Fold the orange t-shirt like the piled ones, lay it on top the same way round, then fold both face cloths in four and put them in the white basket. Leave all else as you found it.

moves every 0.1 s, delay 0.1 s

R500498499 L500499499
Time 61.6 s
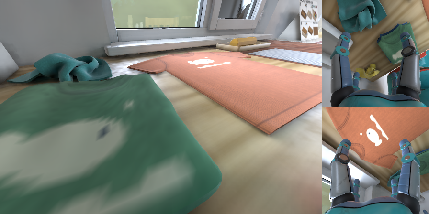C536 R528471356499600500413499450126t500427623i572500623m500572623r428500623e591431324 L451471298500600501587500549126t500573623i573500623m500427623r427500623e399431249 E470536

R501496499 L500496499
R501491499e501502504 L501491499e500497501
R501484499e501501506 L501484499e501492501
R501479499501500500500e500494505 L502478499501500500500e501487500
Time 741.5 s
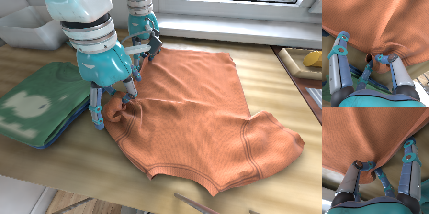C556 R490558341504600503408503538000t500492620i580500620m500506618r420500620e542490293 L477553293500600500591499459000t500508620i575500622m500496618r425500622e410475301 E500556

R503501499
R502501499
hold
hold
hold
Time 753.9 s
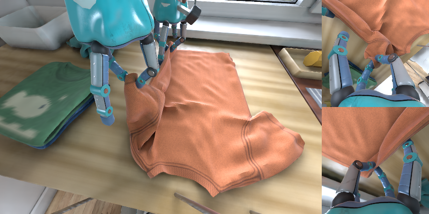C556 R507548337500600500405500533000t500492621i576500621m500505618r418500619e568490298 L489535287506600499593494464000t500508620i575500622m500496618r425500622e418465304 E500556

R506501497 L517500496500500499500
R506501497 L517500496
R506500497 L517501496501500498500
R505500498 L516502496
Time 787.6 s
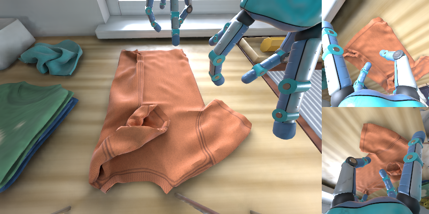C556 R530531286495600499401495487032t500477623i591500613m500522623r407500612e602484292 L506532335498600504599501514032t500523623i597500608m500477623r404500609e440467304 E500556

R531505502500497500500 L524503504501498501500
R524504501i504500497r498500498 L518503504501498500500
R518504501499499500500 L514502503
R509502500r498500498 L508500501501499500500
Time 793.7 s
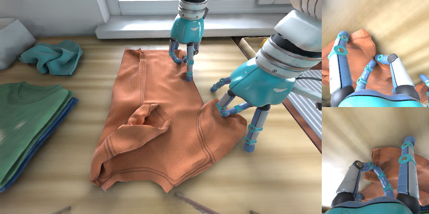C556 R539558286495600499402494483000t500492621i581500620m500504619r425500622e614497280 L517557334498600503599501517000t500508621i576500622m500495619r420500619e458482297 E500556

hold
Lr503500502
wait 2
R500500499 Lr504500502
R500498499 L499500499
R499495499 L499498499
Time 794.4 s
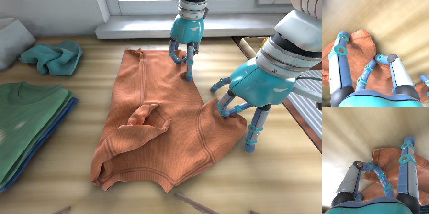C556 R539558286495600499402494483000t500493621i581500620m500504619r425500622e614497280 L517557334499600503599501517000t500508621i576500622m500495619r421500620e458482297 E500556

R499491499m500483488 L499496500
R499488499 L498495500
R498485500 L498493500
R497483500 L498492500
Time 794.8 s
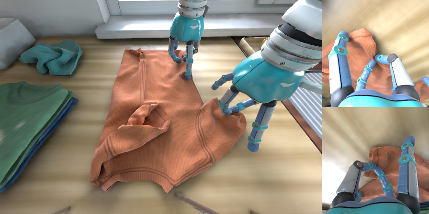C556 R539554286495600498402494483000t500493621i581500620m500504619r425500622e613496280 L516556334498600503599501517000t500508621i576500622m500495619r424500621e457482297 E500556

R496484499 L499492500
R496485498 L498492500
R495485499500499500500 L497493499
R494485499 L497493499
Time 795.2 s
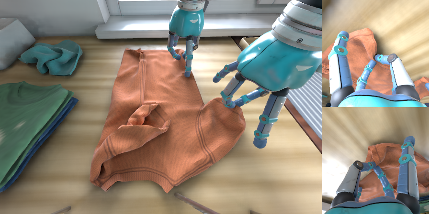C556 R537548285494600499402494483000t500493621i581500620m500504619r425500622e612493283 L516553334498600504599501516000t500508621i576500622m500495619r424500622e456480298 E500556

R492486499499500500500 L497494499
R491486499 L497494499
R491486499499500501500 L496494500
R490487498 L497495500
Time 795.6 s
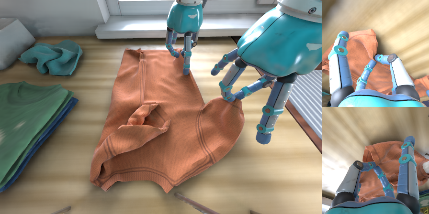C556 R533542285494600497402494483000t500493621i581500620m500504619r425500622e609491286 L514551334498600504599501516000t500508621i576500622m500495619r424500622e454478299 E500556

R490489498 L497496499
R491490499 L497496499
R492492500499500500500 L497496500
R494495499
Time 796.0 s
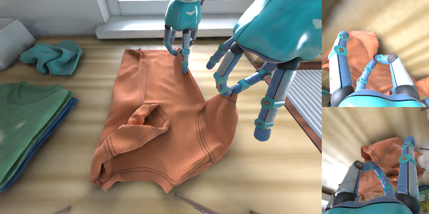C556 R529538285493600497402493483000t500493621i581500620m500504619r425500622e605490289 L513549334498600504599501516000t500508621i576500622m500495619r424500622e452477300 E500556

R497497499 L499498499
hold
hold
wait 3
R497497499
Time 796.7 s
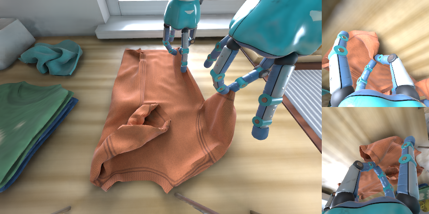C556 R528537285493600496402493483000t500493621i581500620m500504619r425500622e604490290 L513549334498600504599501516000t500508621i576500622m500495619r424500622e451477300 E500556

R494496499 L499498499
R491495499 L497497499
R489494498 L496497499
R486494498501500501500 L496497499
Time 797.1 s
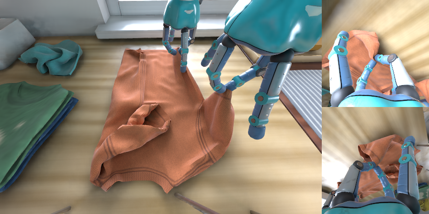C556 R526536285493600496402493483000t500493621i581500620m500504619r425500622e601489291 L512549334498600504599501516000t500508621i576500622m500495619r424500622e450477301 E500556

R484494498 L495498500
R483494498 L495498499
R483495498500500501500 L495498499
R483496499 L494498499
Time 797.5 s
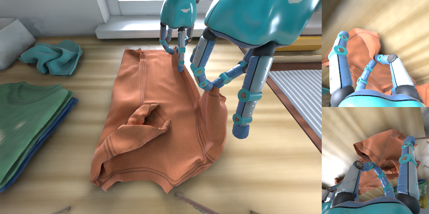C556 R519534284492600497402492483000t500493621i581500620m500504619r425500622e594489294 L510548334498600504599501516000t500508621i576500622m500495619r424500622e448476301 E500556

R483497499 L494498499
R483499498 L495499499
R483500498500500501500 L495500499
R483501498501500501500 L494500499
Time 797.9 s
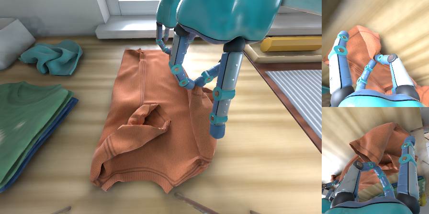C556 R511533284492600497402491483000t500493621i581500620m500504619r425500622e587490296 L508548334498600504599501516000t500508621i576500622m500495619r424500622e446476302 E500556

R482501499 L494500499
R482502499501500501500 L494501499
R483503498 L494501499
R483504498 L494501499
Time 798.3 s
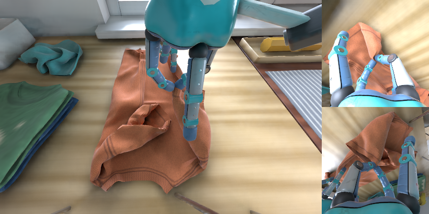C556 R504534284490600497402490483000t500493621i581500620m500504619r425500622e580491297 L505549334498600504599501516000t500508621i576500622m500495619r424500622e443476302 E500556

R483505498501500501500 L494502500
R484505499 L495502499
R485506499501500501500 L495501499
R485507499 L495501499
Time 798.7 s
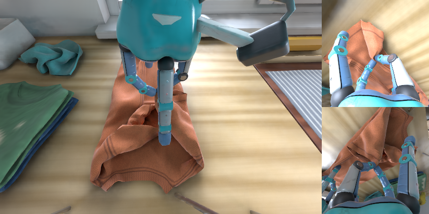C556 R497537284490599498402489483000t500493621i581500620m500504619r425500622e573492297 L503550334498600504599501516000t500508621i576500622m500495619r424500622e441477303 E500556

R485508498501500501500 L494502499
R486509499 L495503499
R486510499501500501500 L495503499
R486511499 L495503499
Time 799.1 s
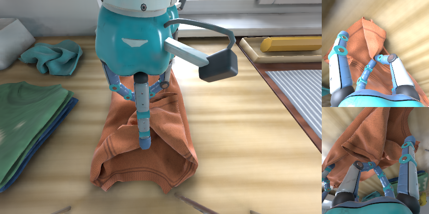C556 R490541284489599499402489483000t500493621i581500620m500504619r425500622e567494297 L501552334498600504599501517000t500508621i576500622m500495619r424500622e439477303 E500556

R487511499 L495503499
R490509498 L496502499
R492508498 L496501499
R493506499 L497501499
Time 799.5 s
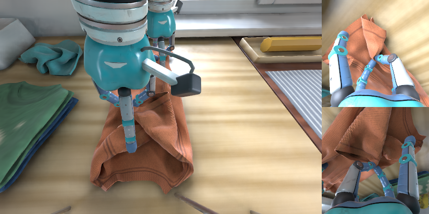C556 R485546284488599500402488482000t500493621i581500620m500504619r425500622e562497295 L499554334498600504599501516000t500508621i576500622m500495619r424500622e437478303 E500556

R495504499 L497501499
R498502499
R499500499
hold
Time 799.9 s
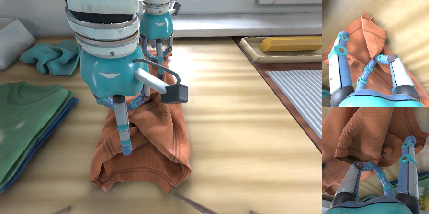C556 R483549283488599500402488482000t500493621i581500620m500504619r425500622e560498295 L497554334498600504599501516000t500508621i576500622m500495619r424500622e436478303 E500556

hold
R499499499
R497499498
R495500497 L499499499
R494501497
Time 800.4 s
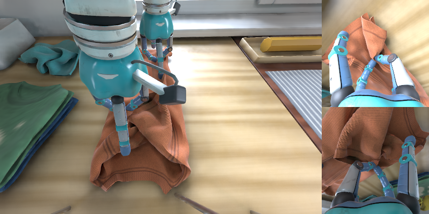C556 R482549283488599500402488482000t500493621i582500620m500504619r425500622e560498294 L497554334498600504599501516000t500508621i576500622m500495619r424500622e436478303 E500556

R492501497500501500500 L498499500
R491501496 L498498500
R492501496 L498498499
R493501497
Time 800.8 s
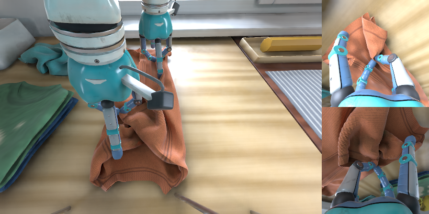C556 R478550282488599500402488483000t500493621i582500620m500504619r425500622e556499294 L497554334498600504599501516000t500508621i576500622m500495619r424500622e435478303 E500556

R495500498 L499499499
R496500498
hold
hold
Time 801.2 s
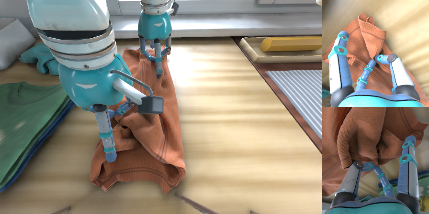C556 R476550281488599500402488483000t500493621i582500620m500504619r425500622e554499293 L496554333498600504599501516000t500508621i576500622m500495619r424500622e435478303 E500556

hold
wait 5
L497499499
R499500499t500510494m500487491r497500499 L495499499t500489493i503500499m500513491r497500499
R498500499t500502498i507500495m500498498r490500495 L494499499t500498498i512500494m500502498r490500494
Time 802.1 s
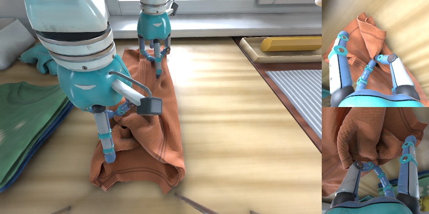C556 R476551281488599500402488483000t500493621i582500619m500504619r425500622e554499293 L495555333498600504599501516000t500508621i576500622m500495619r424500622e434478303 E500556

R498500499t500494502i512500491m500509503r483500490 L494500499t500507501i515500491m500491503r485500491
Rt500489502m500515504r485500491 L494500499t500511502i516500489m500486504r486500491
R499500499t500491502m500513504r489500492 L494499499t500510503i509500493r488500492
R499500499t500492501i505500496m500511502r494500495 L494499499t500508501i506500495m500490502r493500494
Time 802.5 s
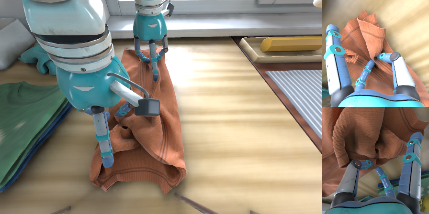C556 R475551281488599500402488483015t500485623i590500614m500513622r408500612e553499293 L493555333498600504599501516016t500516622i592500612m500486622r409500613e432478303 E500556

R499500499t500496500m500505500r497500497 L495500499
R499500500t500496500i503500497m500504500r497500497 L495500499t500503500i502500498
R499500500t500498500i503500497r497500497 L494499499
R499500499i503500497 L494499499m500499500
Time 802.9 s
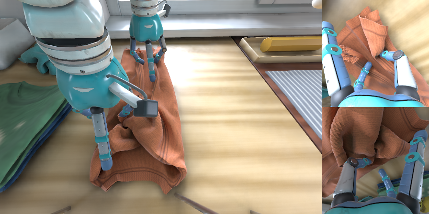C556 R475552281488599500402488483028t500479623i593500612m500521623r407500611e553499292 L491555333498600504599501516029t500522623i596500609m500479623r404500609e429478303 E500556

R499500499i502500498 L494500499
Ri504500496
hold
hold
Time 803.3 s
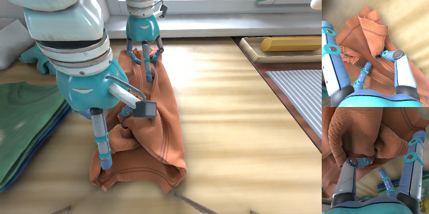C556 R475552281488599500402488483030t500478623i592500612m500522623r407500611e552499292 L489556333498600504599501516030t500522623i596500608m500479623r404500608e427478303 E500556

hold
R500491499 L500493500
R500483499 L499487500
R500476499 L499481500
R501471499 L498477499499499500500
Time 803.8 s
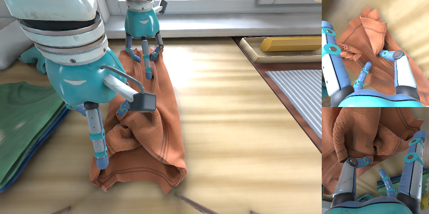C556 R475548281488599500402488483030t500478623i592500612m500522623r407500611e552498293 L488552333498600504599501516030t500522623i596500608m500479623r404500608e427476303 E500556

R503470500500498500500 L496473499499498499500
R507472501500496499500 L493473498499497499500
R516474503501495499500 L486474495499495499500
R526477506501494499500 L479475493499493498500
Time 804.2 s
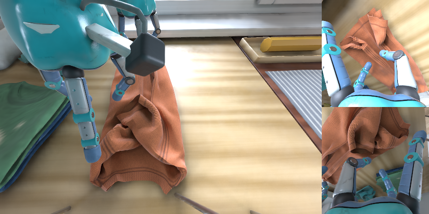C556 R477535281488599499403489479030t500478623i592500612m500522623r407500611e553492296 L486542333499600503598500520030t500522623i596500608m500479623r404500608e423471304 E500556

R535480509501493498500 L472477490498492498500
R541482510501492498500 L468479487498492498500
R544485511501492498500 L468482486499492498500
R545488511500493498500 L469483485498492499500m500499500
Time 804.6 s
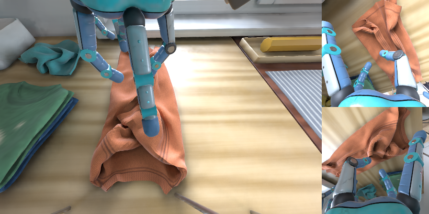C556 R493527285490600500405491469030t500478623i592500612m500522623r407500611e565487299 L474532328502600501595497531030t500522623i596500608m500479623r404500608e409464302 E500556

R542491510500492498500 L471485485498492499500
R538493509501490498500t500499500m500501500 L474487484499492499500t500501500
R537495509501488499500 L475489482499492500500
R538495509501488499500t500499500m500501500 L476489480499491500500m500499500
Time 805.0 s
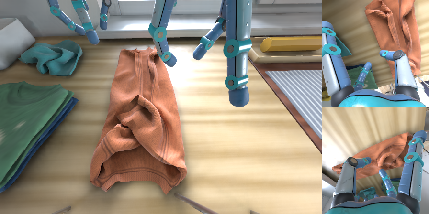C556 R511524290493600500410493456030t500478623i592500612m500522623r407500611e583484299 L461527322504600500590496543032t500522623i596500608m500478623r404500608e395460296 E500556

R538495510501488499500m500501500 L477490478500491500500
R537496510500489499500t500499500m500501500 L478491477500491500500t500501500m500499500
R534497509500490499500 L481493477499492500500
R530498508501491499500 L484494480499493500500
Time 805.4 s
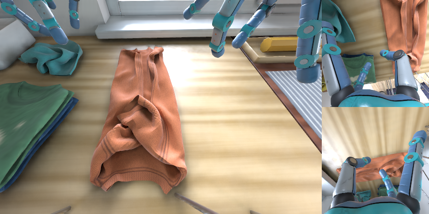C556 R527522294494600499419494441032t500477623i592500612m500523623r406500611e600481295 L451523313504600500584496554033t500523623i596500608m500477623r404500608e384457289 E500556

R523499506501493500500 L487496484499495500500
R516499503500495500500 L491498488500496500500
R509498502 L495499493
hold
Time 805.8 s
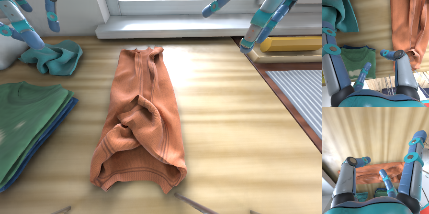C556 R536522297494600499425495434033t500477623i592500612m500523623r406500611e611478289 L446522307504600500580496560034t500524623i596500608m500477623r404500608e377455284 E500556

hold
hold
B499500501
B490500506
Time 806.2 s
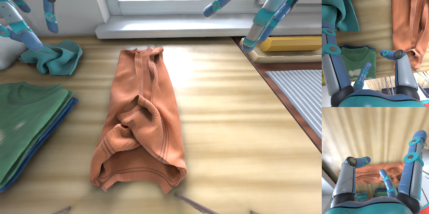C556 R537522297494600499425495434033t500477623i592500612m500523623r406500611e611478289 L446522307504600500580497560034t500524623i596500608m500477623r404500608e377455283 E500556

L500498499 B476500515
B465500523
R499497495501499500500 B462500526
B468501526
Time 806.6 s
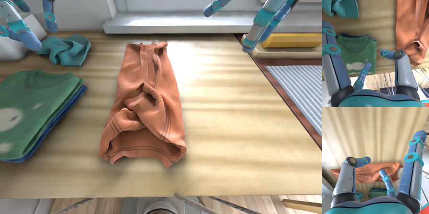C556 R537522297494600499425495434033t500476623i592500612m500523623r406500611e612478291 L446522306504600500580497560034t500524623i596500608m500477623r404500608e377455287 E500556

R500500502 B482502518
hold
hold
hold
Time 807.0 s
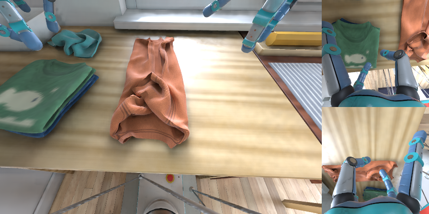C556 R536522297494600499426495433033t500476623i592500612m500523623r406500611e611478289 L446522307504600500580497560034t500524623i596500608m500477623r404500608e377455283 E500556

hold
hold
hold
hold
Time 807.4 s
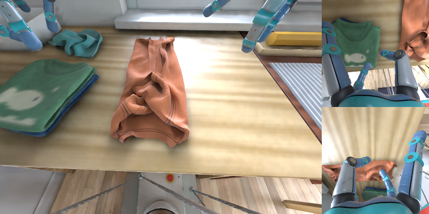C556 R536522297494600499426495433033t500476623i592500612m500523623r406500611e611478289 L446522307504600500580497560034t500524623i596500608m500477623r404500608e377455283 E500556

hold
hold
R496500497500498500500t500499500m500501500 L505500497500498500500m500499500 B500500500
R492500494500496500500t500498500m500502500 L511501493500496500500t500501500
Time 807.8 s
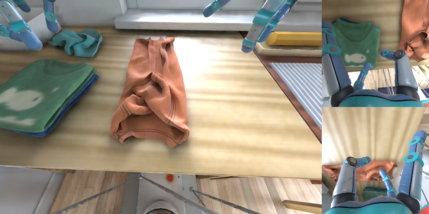C556 R536522297494600499426495433033t500476623i592500612m500523623r406500611e611478289 L446522307504600500579497561034t500524623i596500608m500477623r404500608e377455283 E500556

R488501492500495500500 L517502489499493500500m500499500
R485503490500493500500t500498500m500502500 L521503486499491501500t500502500m500498500
R482506487500491499500 L524506483499489501500
R481509485500490499500t500498500m500503500 L526509481499488500500t500502500m500497500
